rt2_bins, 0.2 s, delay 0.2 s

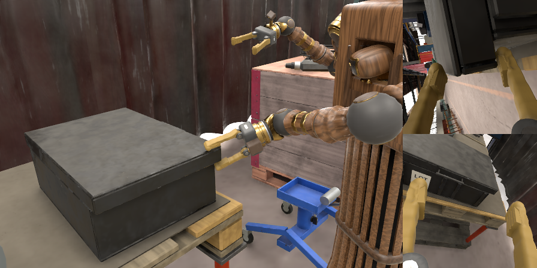R 332 -427 403, 92 31 -25, 37 -90 22, 100. L 562 -33 171, 93 -10 -36, -38 -22 -90, 64. Camera 772 755 554, -20 -91 -37, -97 23 -5

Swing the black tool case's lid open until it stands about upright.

0 128 128 128 128 128 128 0 128 127 128 128 128 128 26
